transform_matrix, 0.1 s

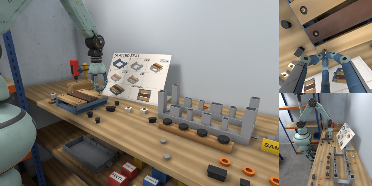R 451 14 91, 0 0 -100, 82 58 0, 4, tips 0 -9 146, 8 5 146, -10 5 146. Base. Camera -114 -726 354, 74 60 -30, 62 -78 -2
matrix: -0.576 0.817 -0.002 0.451 0.817 0.576 0.000 0.014 0.001 -0.001 -1.000 0.091; gripper: 0.004; thumb: 0.000 -0.009 0.146; index: 0.008 0.005 0.146; middle: -0.010 0.005 0.146
base: 0.000 0.000 0.000

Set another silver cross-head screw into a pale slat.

matrix: -0.576 0.817 -0.002 0.449 0.817 0.576 -0.001 0.014 0.000 -0.002 -1.000 0.091; gripper: 0.000; thumb: 0.000 -0.001 0.143; index: -0.003 0.000 0.140; middle: 0.001 -0.001 0.140
